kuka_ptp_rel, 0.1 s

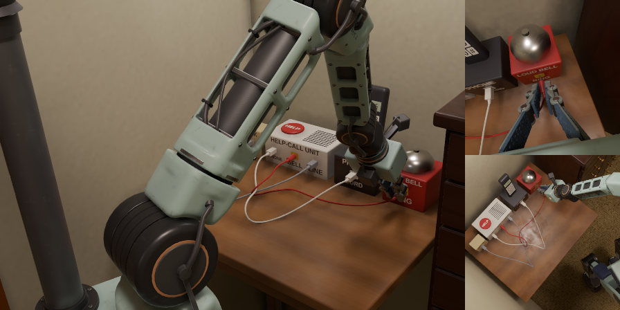R joints -6 41 22 109 62 -13 110, 617 245 60, 56 23 -80, 37 -93 0, 11. Torso joints 328. Camera -122 -553 707, 37 81 -46, 89 -45 -7

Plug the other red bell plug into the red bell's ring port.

PTP_REL {A1 -0.52, A2 0.09, A3 -0.64, A4 -0.49, A5 0.77, A6 0.43, A7 -0.58}
GRIP(0.1)
